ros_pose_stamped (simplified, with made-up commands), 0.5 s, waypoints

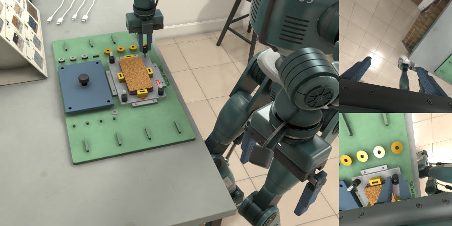R 264 -379 65, 0 0 -100, -95 32 0, 16. L 488 343 319, 0 0 -100, 0 -100 0, 110. Base. Camera 864 553 842, -44 -57 -70, -81 58 3
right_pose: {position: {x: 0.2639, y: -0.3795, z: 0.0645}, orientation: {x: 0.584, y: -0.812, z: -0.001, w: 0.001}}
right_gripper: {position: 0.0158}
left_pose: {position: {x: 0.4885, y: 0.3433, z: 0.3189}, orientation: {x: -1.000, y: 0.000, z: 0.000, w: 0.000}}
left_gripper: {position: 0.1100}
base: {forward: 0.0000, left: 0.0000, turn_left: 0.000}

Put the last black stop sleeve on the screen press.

right_pose: {position: {x: 0.2640, y: -0.3795, z: 0.0423}, orientation: {x: 0.584, y: -0.812, z: -0.005, w: -0.002}}
right_gripper: {position: 0.0000}
base: {forward: 0.0001, left: 0.0000, turn_left: 0.000}
